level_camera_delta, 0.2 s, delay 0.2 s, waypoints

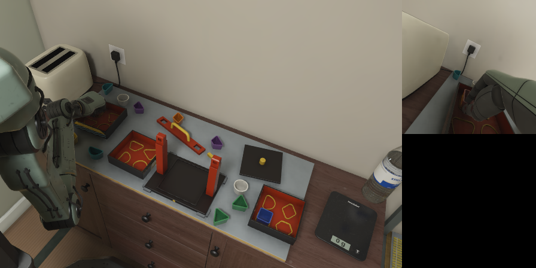R -381 946 995, -3 94 35, 53 -28 80, 0, tips 20 48 149, 22 69 150, 8 54 76, -13 52 68. Base. Camera 1798, 5 72 69, 100 -7 0

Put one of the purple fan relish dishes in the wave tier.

R500499500500500500509t500489500i498508500m500498510r500498507 B501500500
